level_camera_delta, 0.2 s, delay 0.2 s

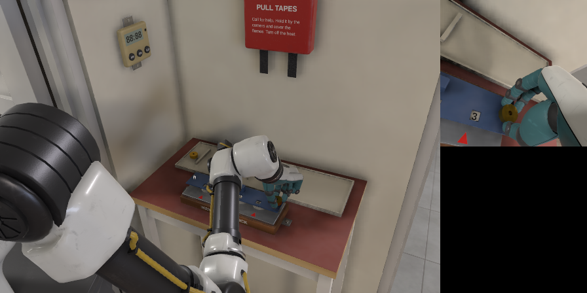R 103 595 664, 0 100 0, 66 0 75, 16, tips 11 30 124, 27 61 126, 6 62 125, -10 43 56, -22 41 51. Base. Camera 1525, -4 54 84, 100 6 0

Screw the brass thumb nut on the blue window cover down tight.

R499500500500512500485t517535484i493479491m500485493r500499500l500500500
